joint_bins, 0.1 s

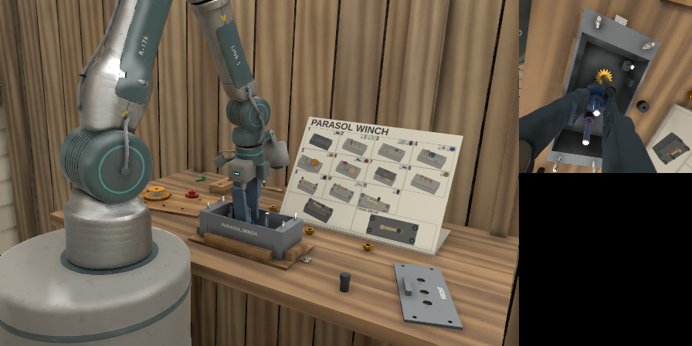R joints 3 13 141 6 20 66, 390 -10 73, 11 3 -99, 96 27 11, 26. Torso joints 169. Base. Camera -350 -740 465, 70 67 -27, 70 -72 4

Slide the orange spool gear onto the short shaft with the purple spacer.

126 118 125 126 141 132 75 128 128 128 128
